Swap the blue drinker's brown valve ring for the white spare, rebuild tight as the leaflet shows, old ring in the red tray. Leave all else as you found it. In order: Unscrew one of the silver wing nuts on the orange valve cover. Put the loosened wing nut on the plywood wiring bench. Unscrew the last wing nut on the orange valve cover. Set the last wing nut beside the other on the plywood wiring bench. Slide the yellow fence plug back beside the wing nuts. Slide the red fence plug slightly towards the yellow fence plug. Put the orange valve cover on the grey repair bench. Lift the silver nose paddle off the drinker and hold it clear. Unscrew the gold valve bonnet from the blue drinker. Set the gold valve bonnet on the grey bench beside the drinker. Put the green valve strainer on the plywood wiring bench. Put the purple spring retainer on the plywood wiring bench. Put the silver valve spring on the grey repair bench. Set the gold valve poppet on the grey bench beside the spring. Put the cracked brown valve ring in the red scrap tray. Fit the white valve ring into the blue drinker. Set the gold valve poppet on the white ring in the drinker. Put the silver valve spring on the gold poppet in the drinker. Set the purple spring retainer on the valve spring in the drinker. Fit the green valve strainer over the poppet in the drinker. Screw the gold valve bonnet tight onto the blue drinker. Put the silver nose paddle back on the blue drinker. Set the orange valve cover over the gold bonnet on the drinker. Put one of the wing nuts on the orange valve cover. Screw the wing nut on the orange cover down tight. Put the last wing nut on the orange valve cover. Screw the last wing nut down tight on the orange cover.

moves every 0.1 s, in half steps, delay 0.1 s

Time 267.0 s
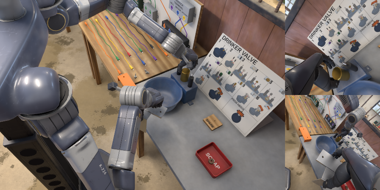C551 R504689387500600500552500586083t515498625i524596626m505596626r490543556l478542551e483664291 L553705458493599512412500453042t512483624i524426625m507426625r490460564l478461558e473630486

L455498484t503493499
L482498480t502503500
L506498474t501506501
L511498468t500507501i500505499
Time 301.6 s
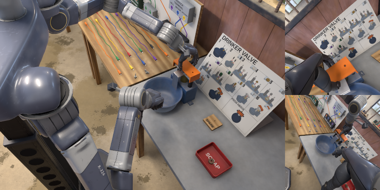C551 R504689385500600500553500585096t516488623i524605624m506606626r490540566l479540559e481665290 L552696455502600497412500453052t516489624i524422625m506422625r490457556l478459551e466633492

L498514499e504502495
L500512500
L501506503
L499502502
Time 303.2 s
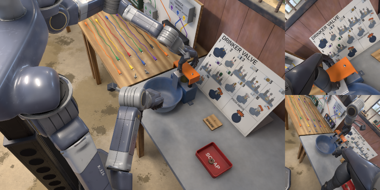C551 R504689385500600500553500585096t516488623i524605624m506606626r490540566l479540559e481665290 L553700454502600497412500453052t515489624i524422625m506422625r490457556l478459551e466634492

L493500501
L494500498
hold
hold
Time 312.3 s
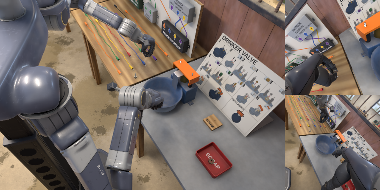C551 R504689385500600500553500585096t516488623i524605624m506606626r490540566l479540559e481665290 L507707490500600501424500435004t515464624i524446626m506444625r490459557l478459551e419637509

L554432462500542500500t501489497i499506498m500507497r500499499e536450508
L565450455500562500500t501490497m500506497r500498499e539446505
L572466449498568499500t501489497
L578478445498566499500t502486495i498506497m499507496r500499500
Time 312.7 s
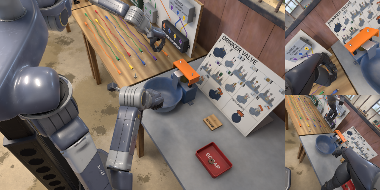C551 R504689385500600500553500585096t516488623i524605624m506606626r490540566l479540559e481665290 L520694482500600501407500464004t515465624i524446626m506444625r490457556l478458551e427626510

L581486442500564500500t502485495i498507497m500508496
L581490444500560500500t502484494
L575492448499552497500
L558498459499542497500
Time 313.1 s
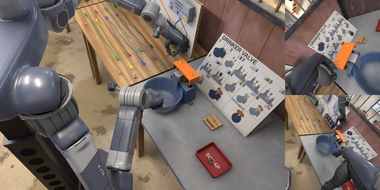C551 R504689385500600500553500585096t516488623i524605624m506606626r490540566l479540559e481665290 L538691470499600500401499510004t515464624i524446625m507444625r490457556l478458551e442620507

L535510473501528498500e540516482
L515514484500516500500
R496498500
L498500499
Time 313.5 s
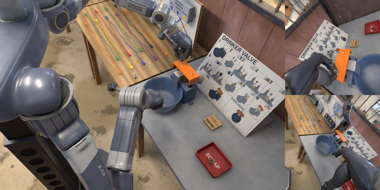C551 R504689385500600500553500585096t516488623i524605624m506606626r490540566l479540559e482665290 L546693465499600500404500529004t515464623i524446625m507443625r490457556l478458551e451624504

L497500501501500498500
hold
Lt502486495i497508497m499510495
hold
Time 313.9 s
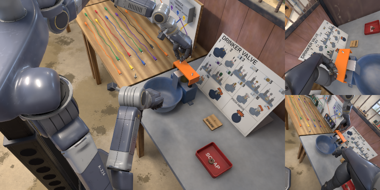C551 R504689386500600500553500585096t516488623i524605624m506606626r490540566l479540559e482665290 L546693465500600500404500529004t515464623i524446625m507443625r490457556l478458551e451624504

hold
L499502497
L501504496t501488496i499507497m499508496
L501506498t501490497i499506498m500507497
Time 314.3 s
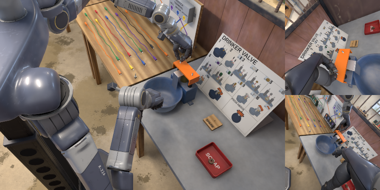C551 R504689386500600500553500585096t516488623i524605624m506606626r490540566l479540559e482665290 L546693465500600500404500529004t515464624i523446625m506444625r490457556l478458551e451624504

L500504500
L497502501
L496500500
L494500500
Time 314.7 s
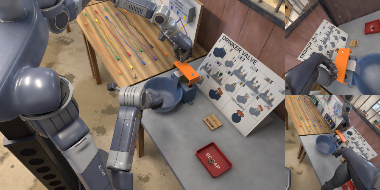C551 R504689385500600500553500585096t516488623i524605624m506606626r490540566l479540559e482665290 L546694465500600500404500529005t515465624i524446626m507444625r490457556l478458551e452625503

L493500497
L495500496
L498500495
Lt501488496
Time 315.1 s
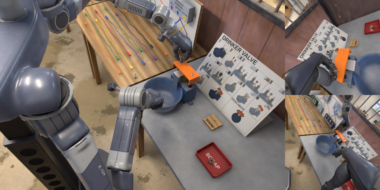C551 R504689386500600500553500585096t516488623i524605624m506606626r490540566l479540559e482665290 L546695464500600500404500529005t515465624i524446626m507444625r490457556l478458551e451625503

L499500497t501487496
L503500499
L502500501i498506497m499508496
L499498502t502486495
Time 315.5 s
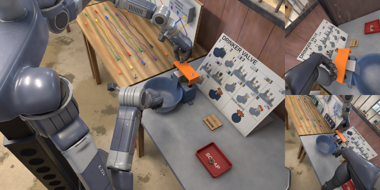C551 R504689386500600500553500585096t516488623i524605624m506606626r490540566l479540559e482665290 L546695464500600500404500529005t515465624i524446626m507444625r490457556l478458551e452625503

L497498503
L496500500t501489496i499505498m500506497
L497500497
Lt501490497
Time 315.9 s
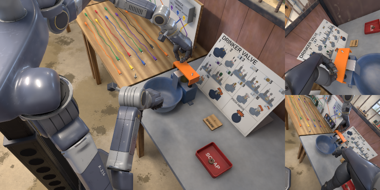C551 R504689385500600500553500585096t516488623i524605624m506606626r490540566l479540559e482665290 L546695465500600500404500529005t515464624i524446625m506444625r490457556l478458551e452626503

hold
hold
hold
L498504499t500494499i499503500m499503499
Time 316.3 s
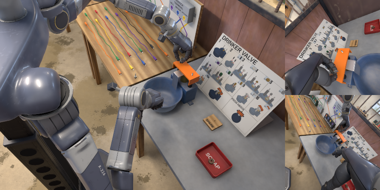C551 R504689385500600500553500585096t516488623i524605624m506606626r490540566l479540559e482665290 L546695464500600500404500529005t515465624i524446625m507444625r490457556l478458551e452626503

L498508499t500499500i500499500m500500501
Lt500501500i500498500m500498500
Lt500503499i500497499m501497499
Lt500504499i500496499m500496499
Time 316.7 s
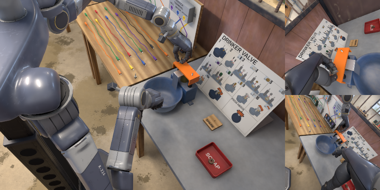C551 R504689386500600500553500585096t516488623i524605624m506606626r490540566l479540559e482665290 L546696464500600500404500529008t515467624i524444625m507442625r490457556l478458551e452626503

Lt500508500i500489500m500491500r500501502l500501501
Lt500515501i500482501m500484501r500502506l501503503
Lt500522501i500476501m500478501r500501504l500501504
L505496498t500526500i500474500m500475500r500503504l500501503
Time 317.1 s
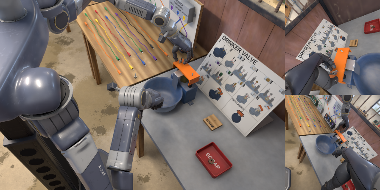C551 R504689385500600500553500585096t516488623i524605624m506606626r490540566l479540559e482665290 L546696464500600500404500529033t515478624i524430626m507430626r490458560l478460553e452626503

L512496498t500523500i500477500m499477500r500502504l500499504
L512496496t500513499l501501504
L508498497t500506500l501501504
L505498498r500500502
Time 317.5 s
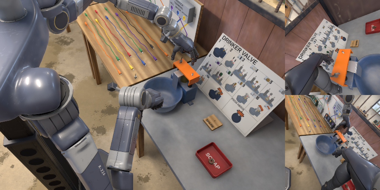C551 R504689386500600500553500585096t516488623i524605624m506606626r490540566l479540559e482665290 L549696464500600500404500529083t515502624i524404626m506404626r490460564l479460558e454627502

L503498497
L503498497r500499501
L503498497
L503498497
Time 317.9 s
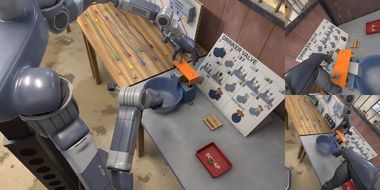C551 R504689385500600500553500585096t516488623i524605624m506606626r490540566l479540559e482665290 L550696464500600500404500529085t515504625i524403626m506403626r490460566l479461559e455627501

L506498496
L506498496
L503498497
L503498497
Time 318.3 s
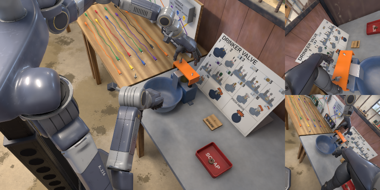C551 R504689385500600500553500585096t516488623i524605624m506606626r490540566l479540559e482665290 L552696463500600500404500529085t515504625i524403626m506403626r490460566l479461559e456627501

L503498497
L503500497
L503500497
L503498497e511492494
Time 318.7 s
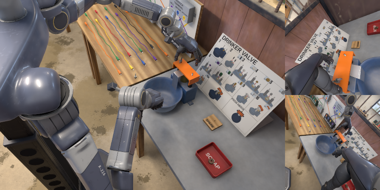C551 R504689385500600500553500585096t516488623i524605624m506606626r490540566l479540559e482665290 L553696463500600500404500529085t515504625i524403626m506403626r490460566l479461559e457628500

L505498498e511492494
L505498498e507504494
L503498497e507508494
L507498505e507506494
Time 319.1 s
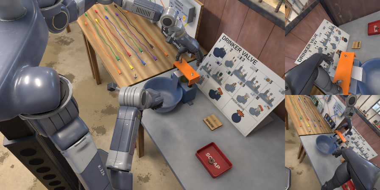C551 R504689385500600500553500585096t516488623i524605624m506606626r490540566l479540559e481665290 L554696462500600500404500529085t515504625i524403626m506403626r490460566l479461559e459627499

L509500510e511502494
L511500509e509506493
L512498507e513510490
L514498503e515504489
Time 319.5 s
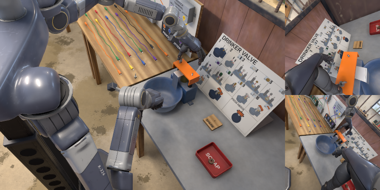C551 R504689386500600500553500585096t516488623i524605624m506606626r490540566l479540559e481665290 L557696464500600500404500529085t515504625i524403626m506403626r490460566l479461559e460628498

L513498499e515504489
L514498497t500498500e518502488
L515498495t500495500e516504487
L515498491
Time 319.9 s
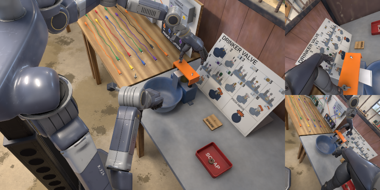C551 R503689386500600500553500585096t516488623i524605624m506606626r490540566l479540559e482665290 L560696465500600500404500529090t515508624i524403626m506403626r490460566l479461559e462628496

L512498487t500493501
L507498483t500493501
L503498482
L500496485t502494501
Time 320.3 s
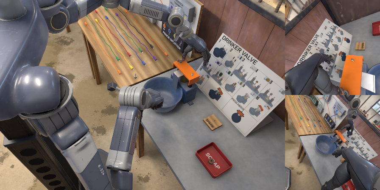C551 R504689386500600500553500585096t516488623i524605624m506606626r490540566l479540559e481665290 L562696463500600500404500529086t513504624i524403626m506403626r490460566l479461559e465629494

Lt503495501
Lt504496501
hold
Lt504499501
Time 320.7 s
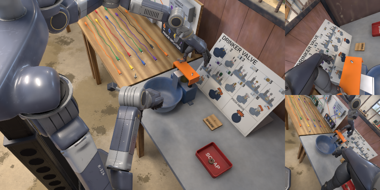C551 R504689386500600500553500585096t516488623i524605624m506606626r490540566l479540559e481665290 L563696462500600500404500529082t513501624i524403626m506403626r490460566l479461559e465629494

L496498494t504499501
L494500487t504500501
L493500484t505500501
L490498483t505501500
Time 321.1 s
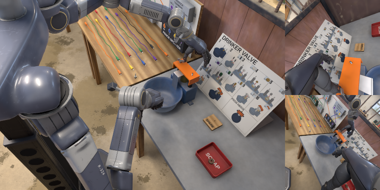C551 R504689386500600500553500585096t516488623i524605624m506606626r490540566l479540559e481665290 L562696460500600500404500529083t514501625i524403626m506403626r490460566l479461559e465628494

L484498485
L481500488t505502500
L480500492t505503499
L480500496t505505499
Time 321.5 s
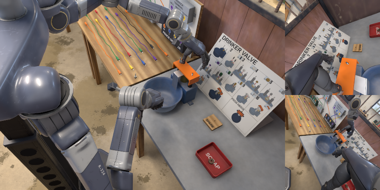C551 R504689386500600500553500585096t516488623i524605624m506606626r490540566l479540559e481665290 L560696458500600500404500529081t515499625i524403626m506403626r490460566l479461559e464628495

L480498501
L481498505t502507499e493492508
L483500510
L485500511t499507499
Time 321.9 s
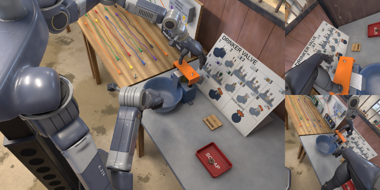C551 R504689385500600500553500585096t516488623i524605624m506606626r490540566l479540559e481665290 L556696458500600500404500529082t519500625i524403626m506403626r490460566l479461559e462627497

L490498515t498507499
L493498517t496507499
L497498518
L501500518t495504499
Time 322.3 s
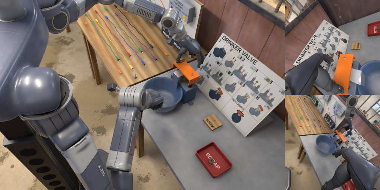C551 R504689385500600500553500585096t516488623i524605624m506606626r490540566l479540559e482665290 L555696460500600500404500529087t519505625i524403626m506403626r490460566l479461559e460627498

L506500517t494502499
L509498516t493501499
L512498513t492499499
L515498510t492498499
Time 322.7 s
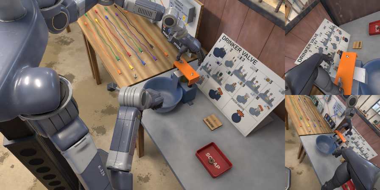C551 R504689385500600500553500585096t516488623i524605624m506606626r490540566l479540559e482665290 L557696464500600500404500528090t517509624i524403626m506403626r490460566l479461559e460628498

L517498507t493496499
L516498502t495494500
L517498496t497495500
L515498491t499495501
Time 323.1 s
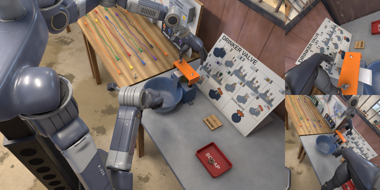C551 R504689386500600500553500585096t516488623i524605624m506606626r490540566l479540559e482665290 L560696465500600500404500528088t512506623i524403626m506403626r490460566l479461559e462629496

L512498487
L509496484t502496501
L505498483t503496501
L500498483t504496502e509494493
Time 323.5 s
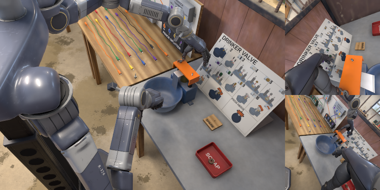C551 R504689386500600500553500585096t516488623i524605624m506606626r490540566l479540559e482665290 L562696463500600500404500529086t510504623i524403626m506403626r490460566l479461559e465629494

L495498481t505496502e506492496
L492498482t506496502e505492498
L487500484
L484500485t507499500
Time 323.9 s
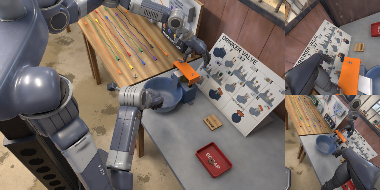C551 R504689386500600500553500585096t516488623i524605624m506606626r490540566l479540559e481665290 L562696459500600500404500529083t512501625i524403626m506403626r490460566l479461559e466628494

L483500489
L480500490t507502500
L478498495t507505500
L478498500t505506499
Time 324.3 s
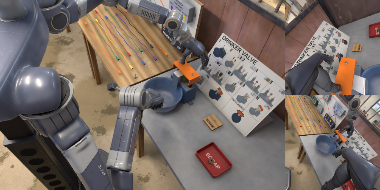C551 R504689385500600500553500585096t516488623i524605624m506606626r490540566l479540559e482665290 L559696457500600500404500529079t516498625i524403626m506403626r490460566l479461559e464627495

L481500505t503507499
L483500510t501507499
L486500514t500508499
L489500517t498508498
